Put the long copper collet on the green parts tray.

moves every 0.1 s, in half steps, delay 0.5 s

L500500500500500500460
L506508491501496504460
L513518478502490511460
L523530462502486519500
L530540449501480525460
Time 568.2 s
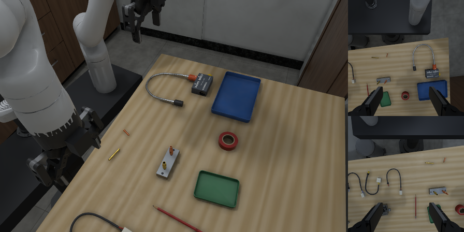C551 R450610311500600500550500586085e372524300 L480594399500600500550500586085e471533474

L534548442502478527465
L532550442502478527500
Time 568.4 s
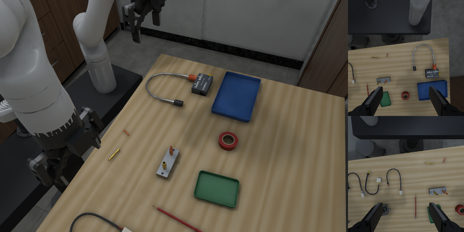C551 R450610311500600500550500586085e372524300 L480594398499600500549500587085e472534473

L532550442500478527500
L533552444500476527500
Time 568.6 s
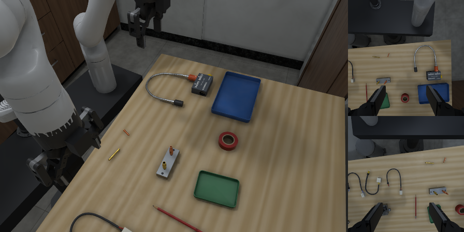C551 R450610311500600500550500586085e372524300 L483597394492600501544503590063e476535469

L531554446502478527500
L529554445502478527500
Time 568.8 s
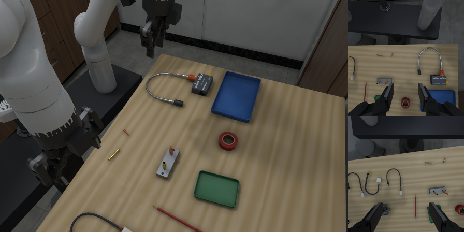C551 R450610311500600500550500586085e372524300 L486603388481598501536506593045e484540462

L527556447500476527500
L524560448500478527500
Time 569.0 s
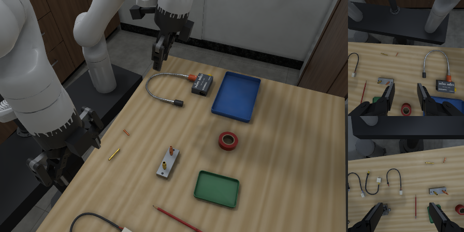C551 R450610311500600500550500586085e372524300 L490608381470595500527509596036e492547456

L522562450500478527500
L517564451502476525500e535570473
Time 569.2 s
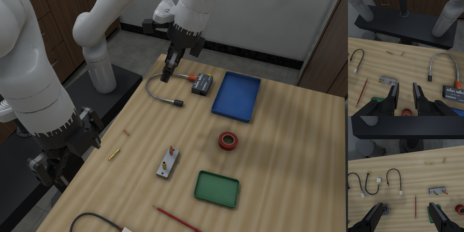C551 R450610311500600500550500586085e372524300 L493614375460592498517510598028e500554450

L514568456502476525500e531570480
L507572461500478527500e533576489
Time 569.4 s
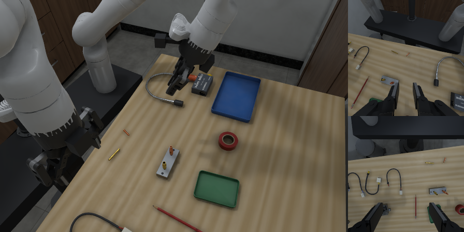C551 R450610311500600500550500586085e372524300 L496621369451587494507510599028e506562445

L503570470500478527500e530576503
L497562477502476527500e527570516
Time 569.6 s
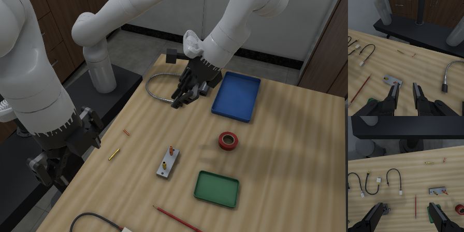C551 R450610311500600500550500586085e372524300 L498626364444583492500510599028e508567443

L495550487501478525500e521558523
L493536494500484518500
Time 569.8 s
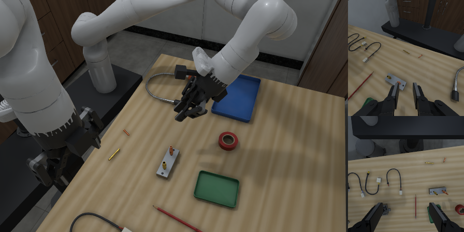C551 R450610311500600500550500586085e372524300 L500635358436575486487507599028e514579438

L495520497500490510500
hold
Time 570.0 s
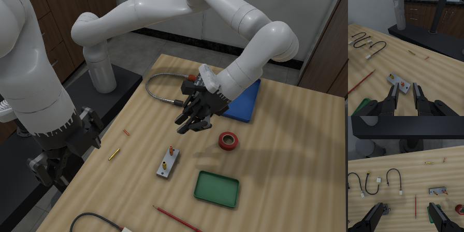C551 R450610311500600500550500586085e372524300 L501641355431570482481506598028e516584437

hold
hold
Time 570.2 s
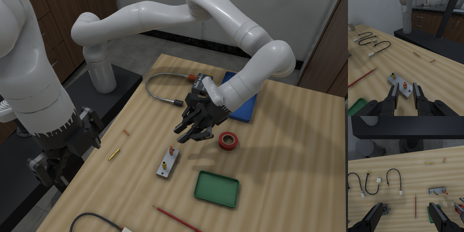C551 R450610311500600500550500586085e372524300 L500649352424561476470501595028e520595439

L498500500500500500496
L489508495
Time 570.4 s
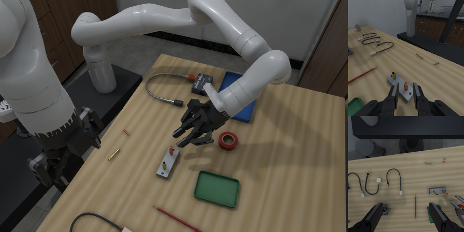C551 R450610311500600500550500586085e372524300 L499652352423557473467500594028e521598441

L479514493500500498491
L477514493
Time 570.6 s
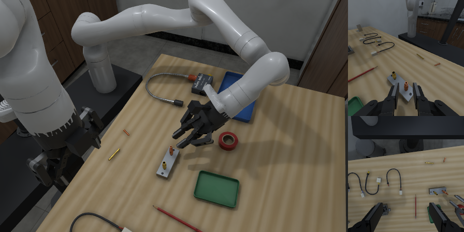C551 R450610311500600500550500586085e372524300 L499652352423557472466500594028e521598441

L485510494
hold
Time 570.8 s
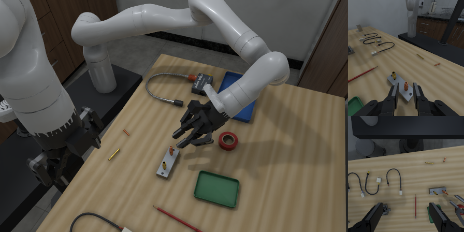C551 R450610311500600500550500586085e372524300 L499652352423557472466500594028e521598441

L498502500
L500500500
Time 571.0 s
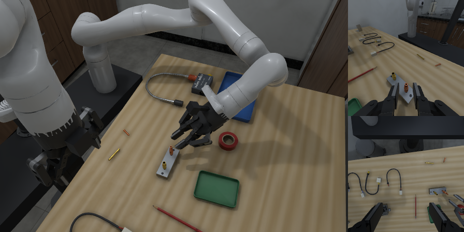C551 R450610311500600500550500586085e372524300 L497654351423557472466500594026e521598442

L500500500500500500481
hold
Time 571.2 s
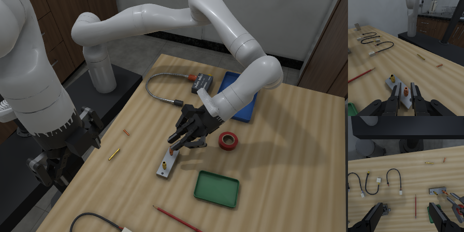C551 R450610311500600500550500586085e372524300 L495655350423558472466500594019e521598442

hold
hold
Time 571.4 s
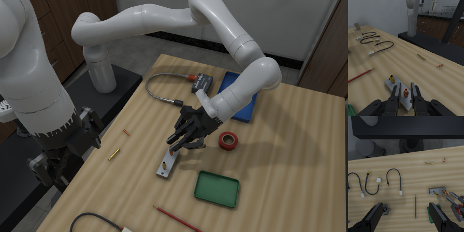C551 R450610311500600500550500586085e372524300 L495655350423558472466500594019e521598442

hold
hold
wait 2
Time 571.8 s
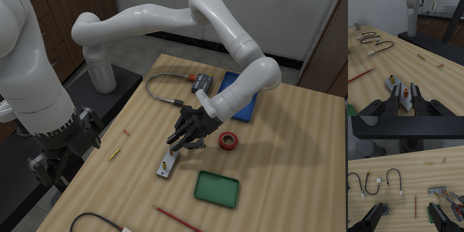C551 R450610311500600500550500586085e372524300 L495655350423558472466500594019e521598442

hold
hold
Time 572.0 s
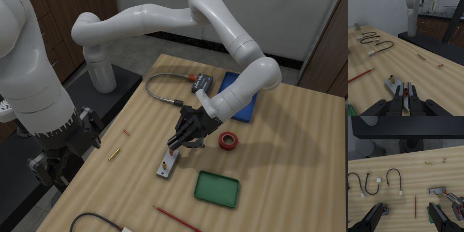C551 R450610311500600500550500586085e372524300 L495655350423558472466500594006e521598442

L500492500
L500480500
L500468500
L500464500
L500458500
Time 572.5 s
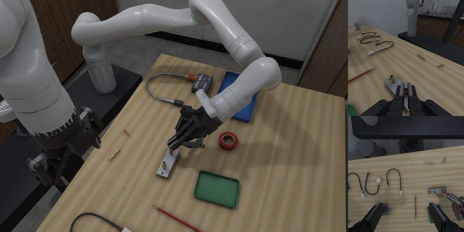C551 R450610311500600500550500586085e372524300 L495655350423558472466500594006e521598442

L500458498498502500500
L506468493497506493500
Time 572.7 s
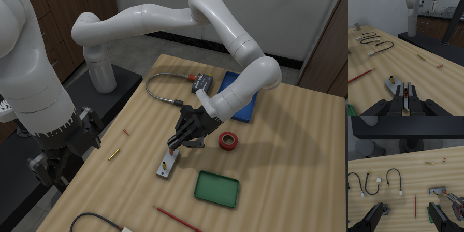C551 R450610311500600500550500586085e372524300 L495653350423558472466500594006e521597442

L513478487497510485500
L517486479497514477500
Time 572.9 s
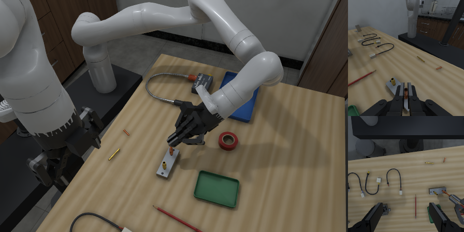C551 R450610311500600500550500586085e372524300 L495650350423558472466500594006e521596442

L522492476496516470500
L522494476495518468500
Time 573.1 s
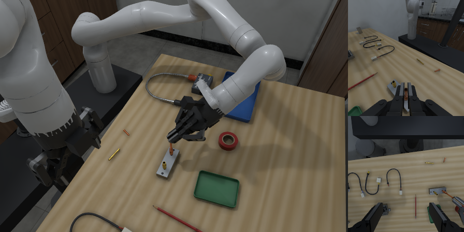C551 R450610311500600500550500586085e372524300 L495644350423558472466501594006e520593442

L524496477495518468500e473462455
L524500475495518468500
